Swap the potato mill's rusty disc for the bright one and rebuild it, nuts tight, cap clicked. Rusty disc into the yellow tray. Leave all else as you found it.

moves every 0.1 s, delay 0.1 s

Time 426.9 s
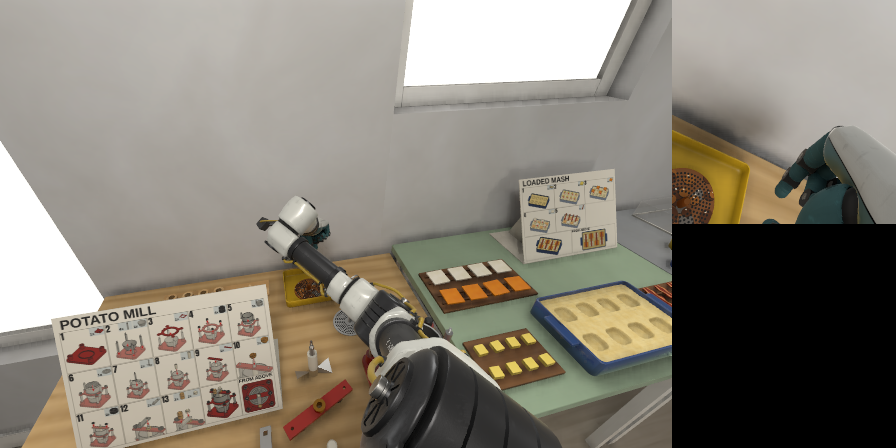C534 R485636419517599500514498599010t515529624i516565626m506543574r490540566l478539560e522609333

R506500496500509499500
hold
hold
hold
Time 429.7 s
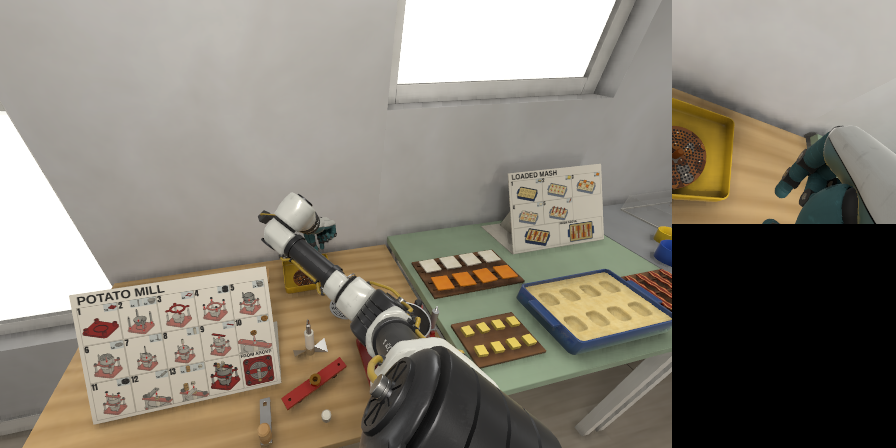C534 R487636418517598498525498597010t515529624i516565626m506543574r490540566l478539560e520610333

hold
R505505495500506500500
R512514491500513500500
R521527487500522500500
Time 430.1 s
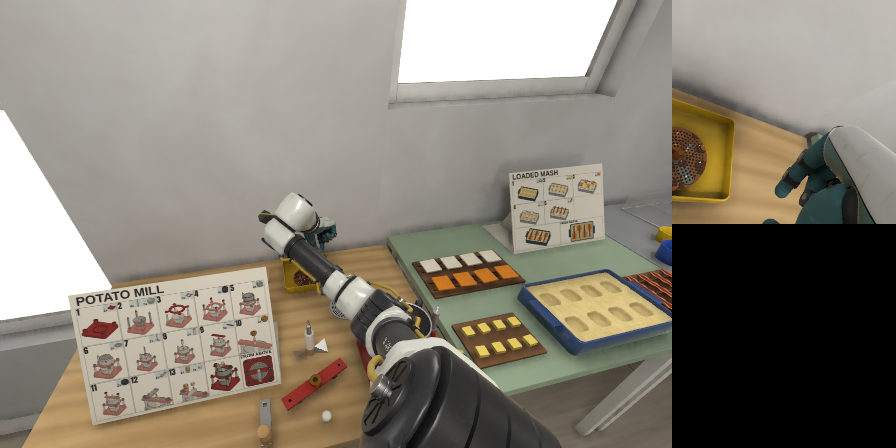C534 R488638417517598497530498595010t515529624i516565626m506543574r490540566l478539560e520611332

R528536486500528501500
R532544484499533501500
R532545483499533501500
R526549484499529500500
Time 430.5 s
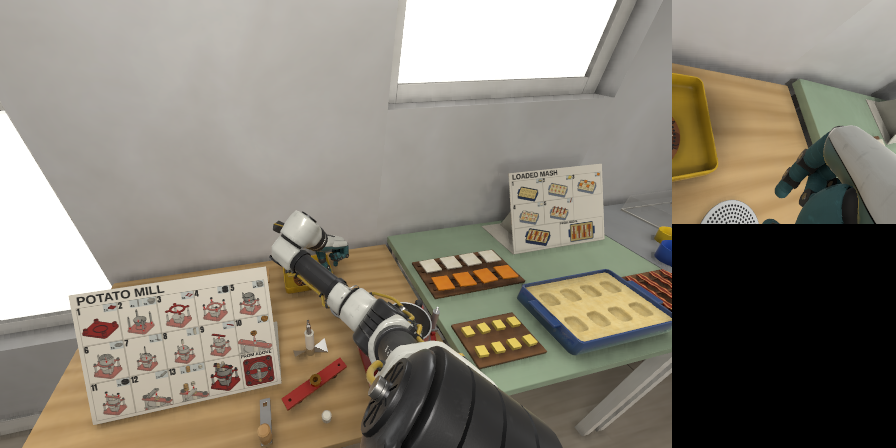C534 R499653412513599490564499577010t515529624i516565626m506543574r490540566l478539560e521614329

R520549488500521500500
R511541492500512500500
R505527496500505500500
R501513498
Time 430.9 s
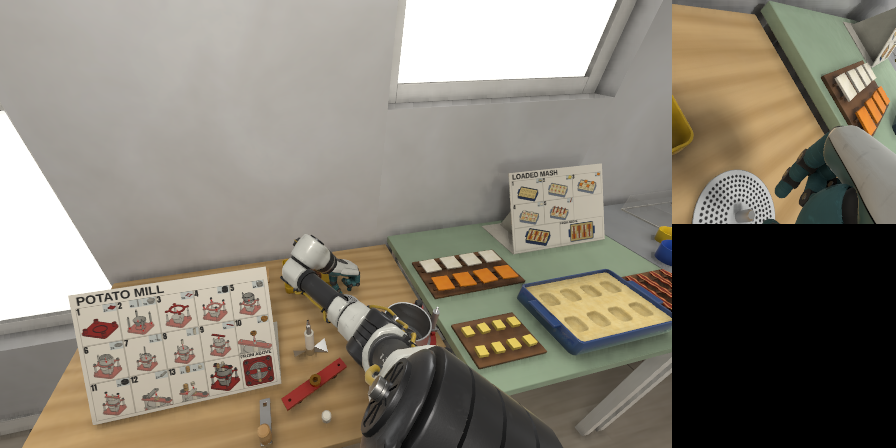C534 R506671408510599486582500558010t515529624i516565626m506543574r490540566l478539560e517617327

R500504499
hold
hold
hold
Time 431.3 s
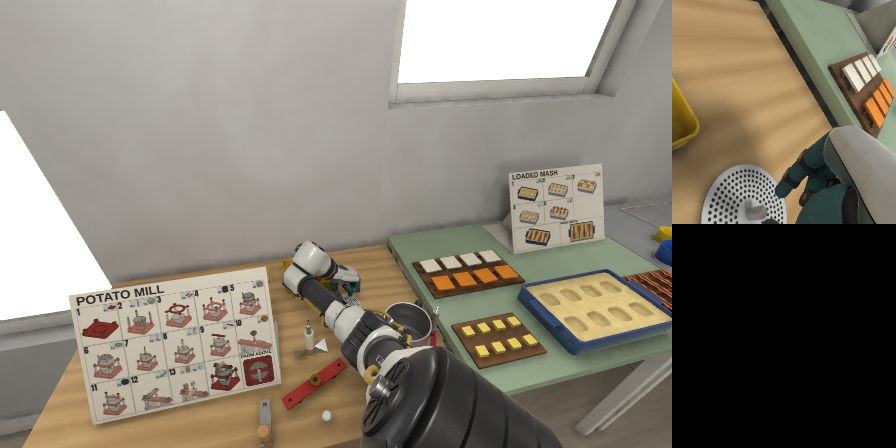C534 R506674408510599486582500557010t515529624i516565626m506543574r490540566l478539560e516617327

hold
R501505498
R501512497
R501516497
R500513498t500505500i500494500
R500507499
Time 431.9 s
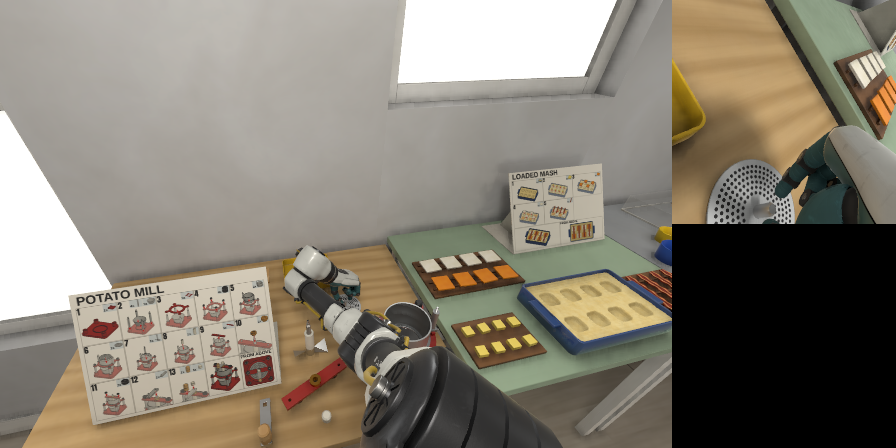C534 R507679408510599486582500557009t515529624i516564626m506543574r490540566l478539560e514617326

R500502499500501500500i500493500
Rt500504500i501493500
Rt500499500i501493500
Rt500504499i501494498r500500499
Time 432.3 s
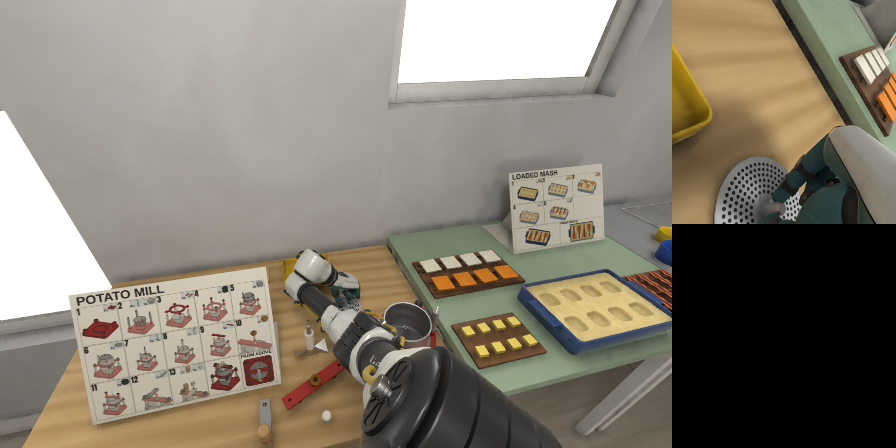C534 R507681408510599486582500557002t515534625i516558627m506543574r490540566l478539560e512617326

Rt501509497i502490496m500500497r500500497l501501498
Rt501515495i502488494
Rm500500497r500500497l501501497
Rt501514496i502487495m500500497r500500497
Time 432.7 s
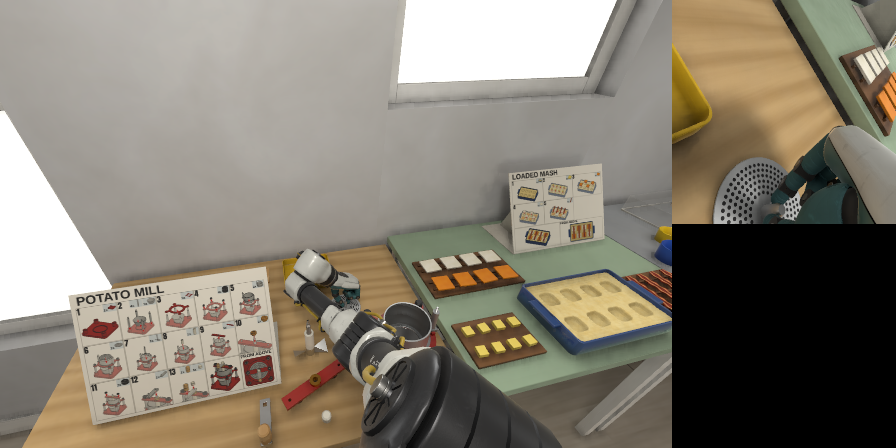C534 R507681408509598486582500557000t515534624i516556626m506543572r490540564l479540558e512617326

Rm500500497r500500497l500500498
Rm500500497r500500497l500500498
hold
Rm500500497r500501497l500501498
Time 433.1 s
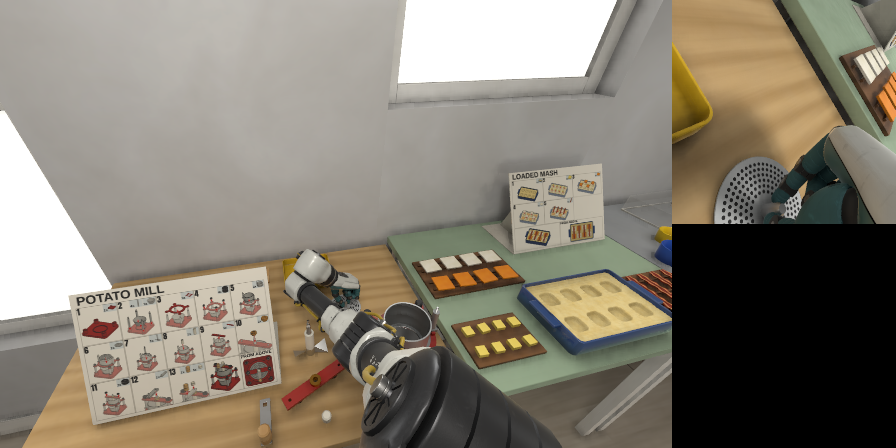C534 R507681408510599486582500557000t515535624i516556626m507544568r490540560l479540555e512617326

R501497499
Rt502513496m500500497r500501498l500501498
R501497498
Rm500501498r500501498l500501498
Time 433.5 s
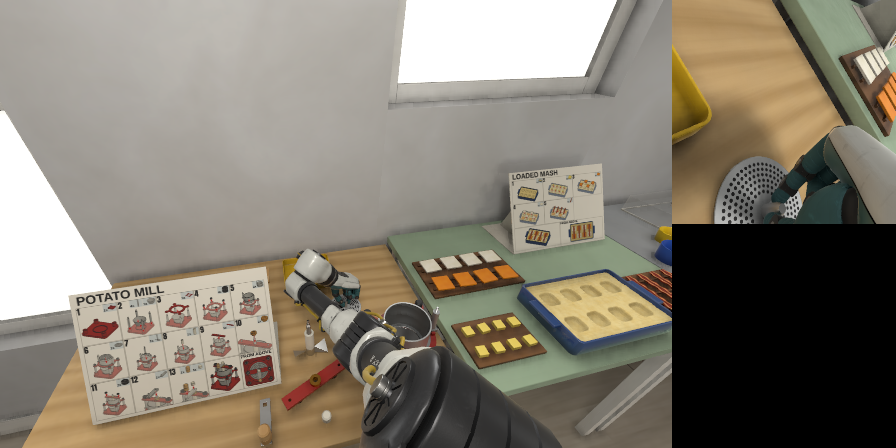C534 R507681408510598486582500557000t515535624i516556626m507544565r490541558l478541553e513617326

hold
hold
R500487499m500501499r499502499
R500475499
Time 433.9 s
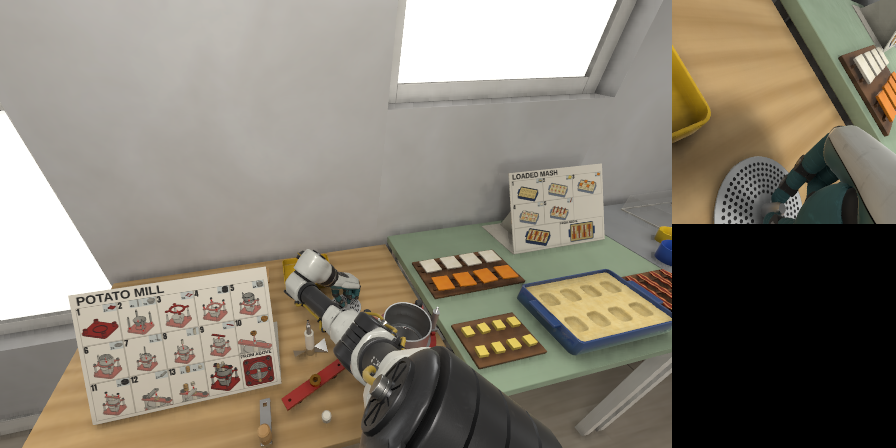C534 R507680407509598486582500557001t515535624i516556626m507545563r490542556l478542551e513617326

R500458500501499500500
R497449500500496500500
R488448504500486500500
R478454509500476500500
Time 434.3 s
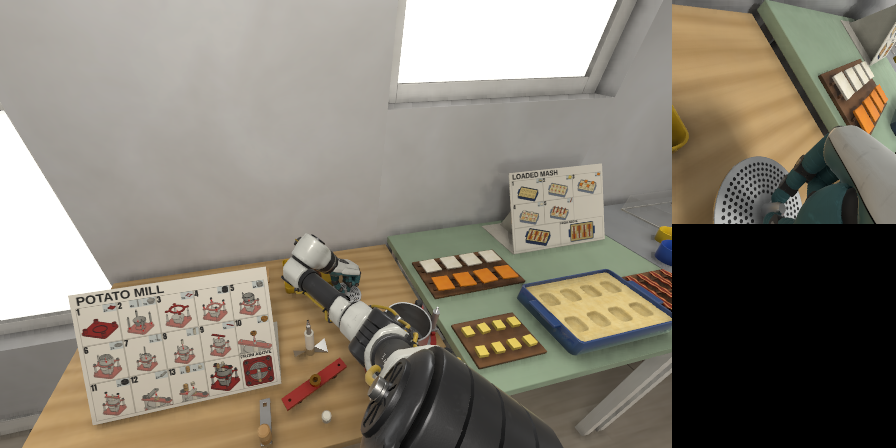C534 R506665408510599487580500560001t515535624i516556626m507546563r490543556l478542551e519616327

R472464512500469500500
R470471513500466500500
R470474513500465500500
R470475514500466500500
